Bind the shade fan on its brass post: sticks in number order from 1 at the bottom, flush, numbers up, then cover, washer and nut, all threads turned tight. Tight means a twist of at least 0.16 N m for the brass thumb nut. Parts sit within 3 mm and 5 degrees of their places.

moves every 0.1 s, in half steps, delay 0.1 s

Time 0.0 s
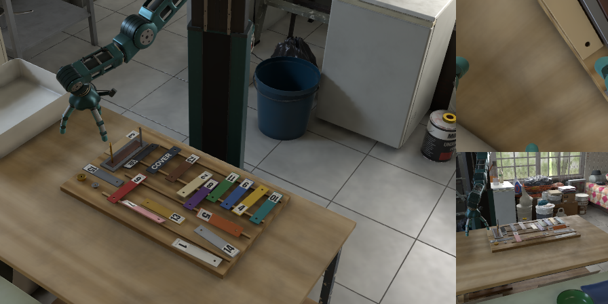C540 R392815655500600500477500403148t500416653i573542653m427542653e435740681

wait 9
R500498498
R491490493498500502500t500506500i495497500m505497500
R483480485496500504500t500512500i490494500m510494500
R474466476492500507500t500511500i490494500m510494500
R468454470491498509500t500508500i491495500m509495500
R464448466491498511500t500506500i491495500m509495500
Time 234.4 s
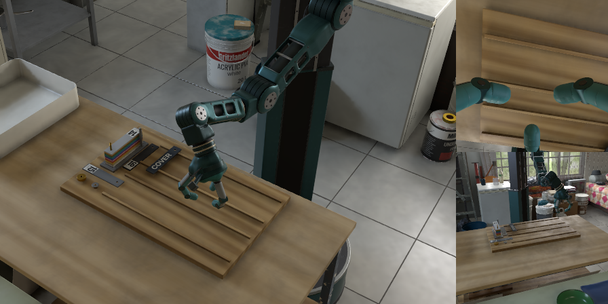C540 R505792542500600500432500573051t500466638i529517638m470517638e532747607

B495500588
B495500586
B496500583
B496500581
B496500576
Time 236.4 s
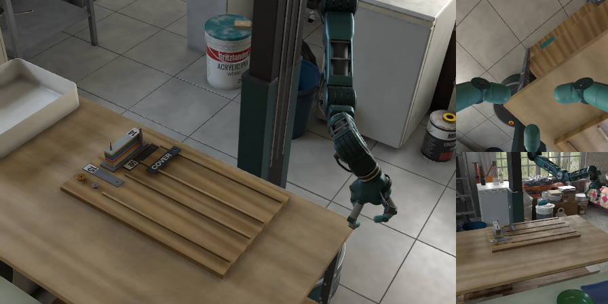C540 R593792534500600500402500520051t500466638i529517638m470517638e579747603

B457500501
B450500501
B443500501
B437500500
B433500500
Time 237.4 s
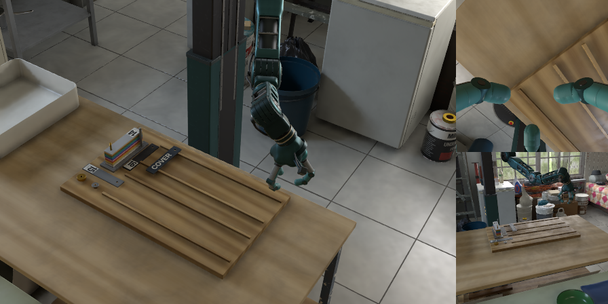C540 R540792571500600500402500520051t500466638i529517638m470517638e527747639

B430500499
B434500499
B439500499
B445500500
B452500500
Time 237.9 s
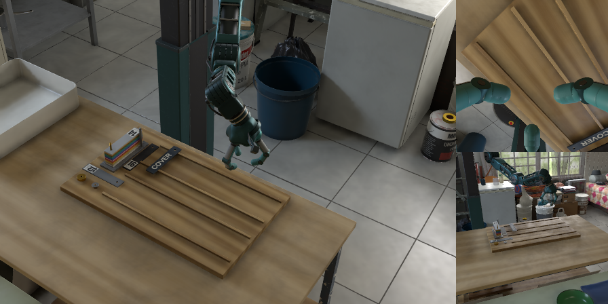C540 R512792590500600500402500521051t500466638i529517638m470517638e500747658

B460500500
B469500499
B477500500
B487500500
B495500499
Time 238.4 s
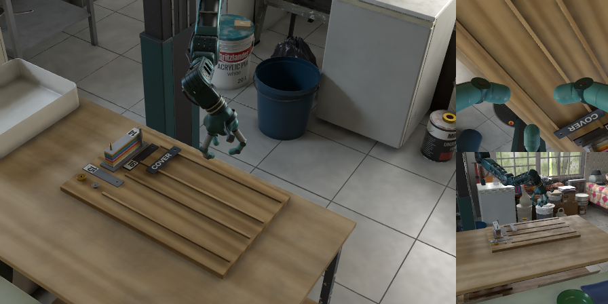C540 R500792598500600500402500521051t500466638i529517638m470517638e488747666

B500500494
B501500486
R500500500 B502500478
B502500470
R494498501 B502500464
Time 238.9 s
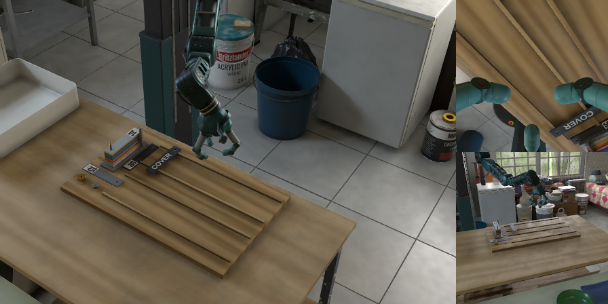C540 R492792597500600500403500526051t500466638i529517638m470517638e483747666

B502500457
B502500451
B503500443
R500500500500502500500 B503500438
B503500433
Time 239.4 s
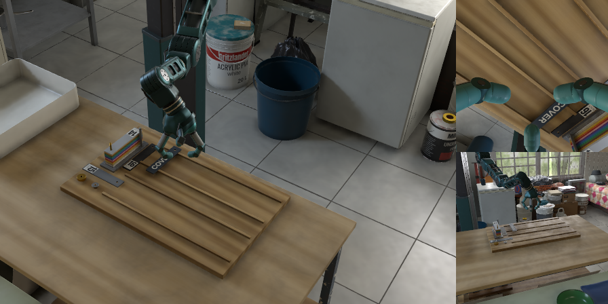C540 R464792596500600500410500543051t500466638i529517638m470517638e468747665

R498500501 B503500428
R499500501 B504500423
B505500420
R500500500 B505500417
B504500414
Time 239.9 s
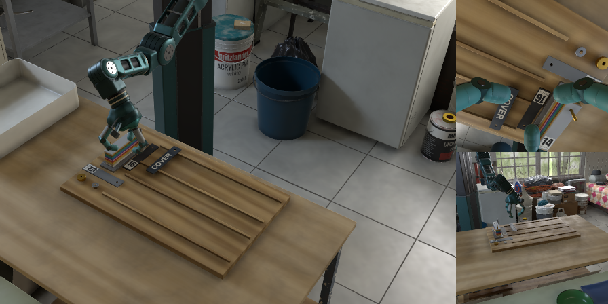C540 R423792604500600500425500566051t500466638i529517638m470517638e446747669

B504500412
B505499410
B505499410
R500500500 B504499410
B504499411
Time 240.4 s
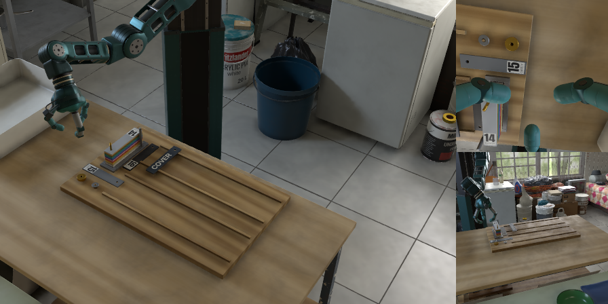C540 R381792626500600500450500586051t500466638i529517638m470517638e423747682

B505499413
B505500415
B504500418
B504500421
B504500425
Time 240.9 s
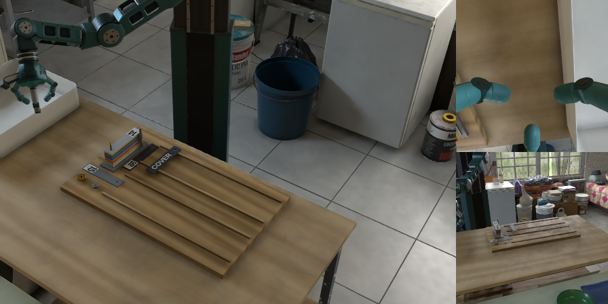C540 R349792659500600500477500597051t500466638i529517638m470517638e405747699

B504500430
R502500498 B503500436
B503500442
B502500448
B502500454
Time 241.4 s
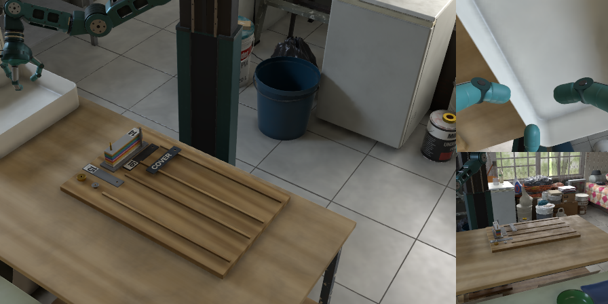C540 R332792688500600500500500600051t500466638i529517638m470517638e396747715

B502500462
B502500469
R501500498 B501500476
B501500484
R501500497500498500500 B501500491
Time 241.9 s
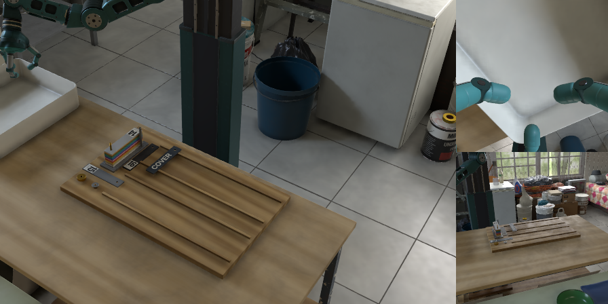C540 R327792703500600500510500599051t500466638i529517638m470517638e393747723

R501500497
hold
hold
hold
R514500485500492500500
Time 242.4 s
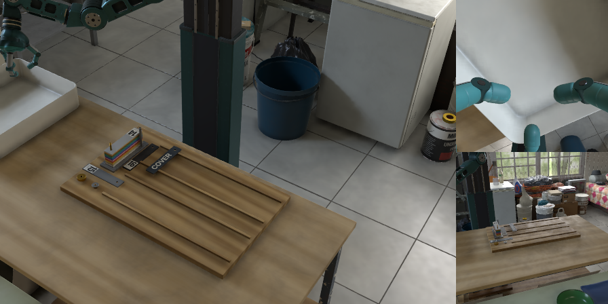C540 R327792703500600500510500600051t500466638i529517638m470517638e393747723

R531502468500484500500
R549506447500474500500
R560506435500468500500
R566506428500462500500
R568508428500462500500
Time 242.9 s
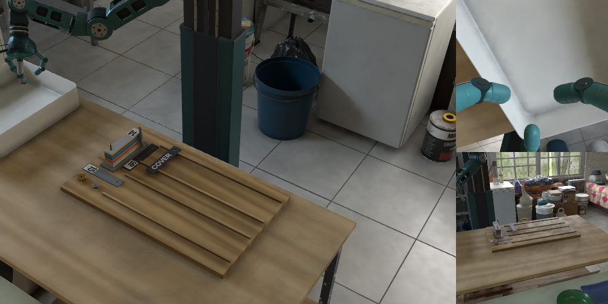C540 R339793690499600500486500599051t500466638i529517638m470517638e399755716

R571508424499470498500
R572508422499480498500
R574508421499490498500
R577508418500492500500
R577508416500492500500
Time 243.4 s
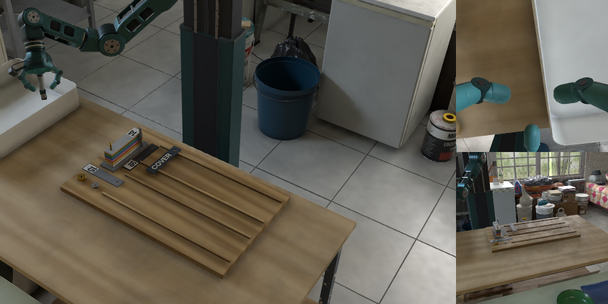C540 R357795670499600500469500595051t500466638i529517638m470517638e409765706

R577508416499488498500
R576508419499484498500
R577508418499478498500
R577508416500476500500
R577508416500472500500
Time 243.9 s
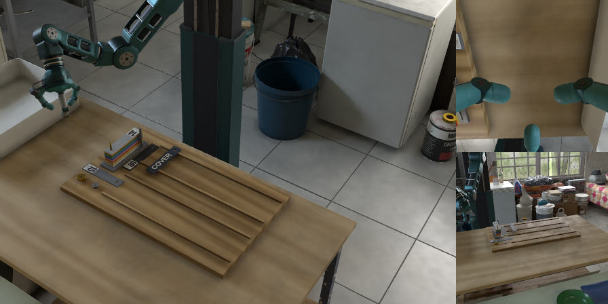C540 R377797648500600500455500589051t500466638i529517638m470517638e419769695

R576508419500470500500
R572508422499466498500
R571508423499466498500
R571506423499464498500
R566506428500464500500
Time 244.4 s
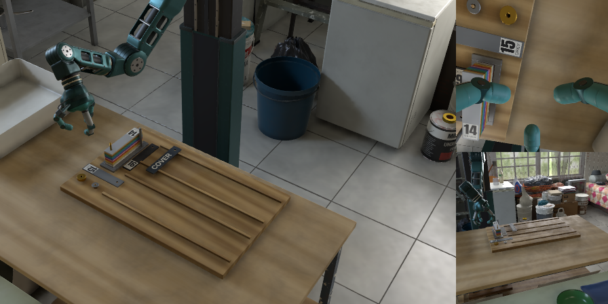C540 R397799626500600501429500570051t500466638i529517638m470517638e426767683

R562506434498462501500
R554510443497462499500
R546514450499462498500
R531528468499462498500
R515542482500462500500
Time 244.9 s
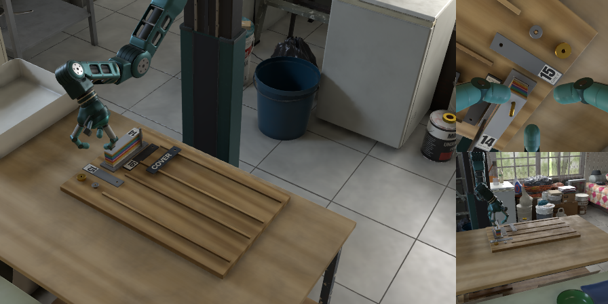C540 R408803614500600500411500545051t500466638i529517638m471517638e430762673

R504550494498462501500
R501548497498462501500
R501544502500464500500
R500538500500466500500
R500526500500472500500
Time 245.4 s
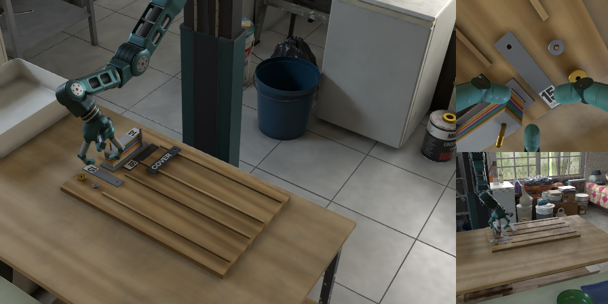C540 R409815613500600500401500514051t500466638i529517638m470517638e429757670

R500514500500480500500
hold
hold
R500500500500500500500
hold
hold
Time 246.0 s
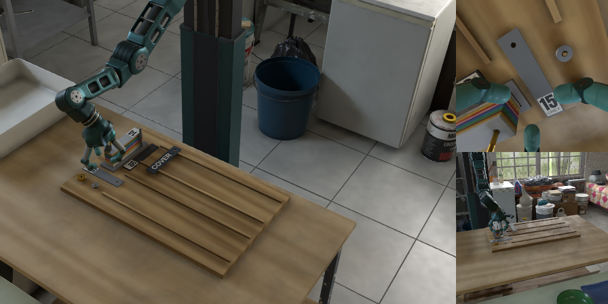C540 R409817613500600500400500505051t500466638i529517638m470517638e429755668

hold
R500508500e500510500
R500520500e500522500
R500530500e500530500
R500524500e500524500
hold
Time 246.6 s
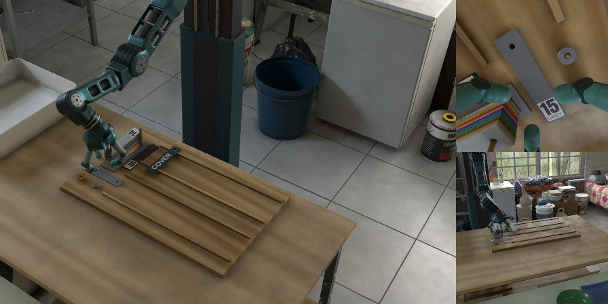C540 R409821613500600500400500505051t500466638i529517638m470517638e429760668

R500500500
hold
hold
hold
R491504499t500497504i503502506m497502506
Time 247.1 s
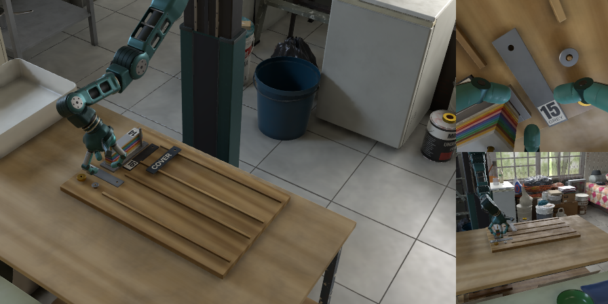C540 R409822613500600500400500505051t500466638i529517638m470517638e429760668

R485506499500502500500t500493511i507504512m493504512
Rt500488513i506504511
R496502501i507504508m493504508
R498508501
R500518500
